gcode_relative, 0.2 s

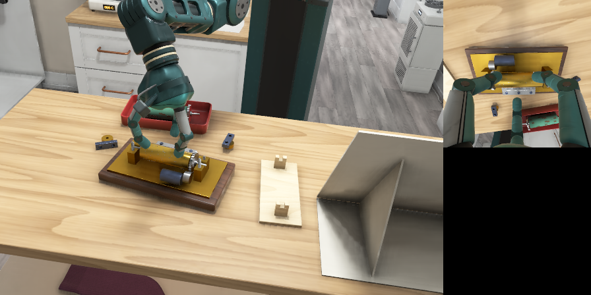R 608 -37 97, 1 -1 -100, -44 -90 0, 60, tips 0 -39 153, 33 19 153, -32 19 152. Base. Camera 1190 301 576, -75 -29 -59, -40 92 6

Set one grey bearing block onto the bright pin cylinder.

G91 G1 X-29.7 Y11.0 Z3.0 A-4.3 B-0.6 C-5.2 S58.3
M100 (thumb) 0.0 1.1 0.1
M100 (index) -0.7 -1.1 0.3
